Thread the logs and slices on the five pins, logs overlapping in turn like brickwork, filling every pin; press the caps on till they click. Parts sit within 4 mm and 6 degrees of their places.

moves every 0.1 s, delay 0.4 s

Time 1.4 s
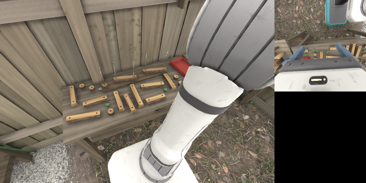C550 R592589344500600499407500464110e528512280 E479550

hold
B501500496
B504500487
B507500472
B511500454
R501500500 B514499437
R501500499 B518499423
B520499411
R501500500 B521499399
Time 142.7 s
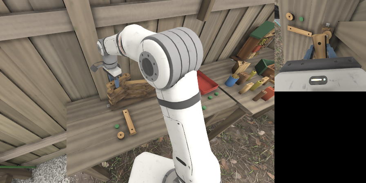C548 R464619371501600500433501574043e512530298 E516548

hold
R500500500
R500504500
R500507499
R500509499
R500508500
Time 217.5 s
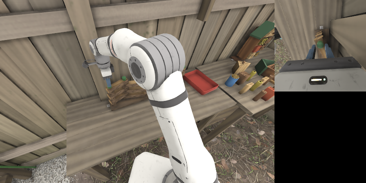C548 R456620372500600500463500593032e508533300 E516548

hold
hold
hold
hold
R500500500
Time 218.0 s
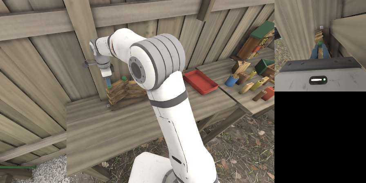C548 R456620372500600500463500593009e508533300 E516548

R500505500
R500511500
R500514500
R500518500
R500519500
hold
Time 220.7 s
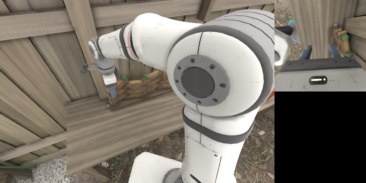C548 R467607344501600500463501593060e523518276 E516548

hold
hold
hold
hold
hold
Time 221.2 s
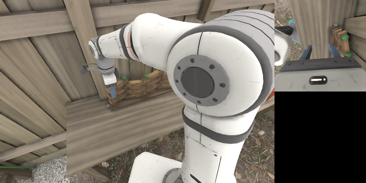C548 R467607344501600500463501593060e523518276 E516548

done
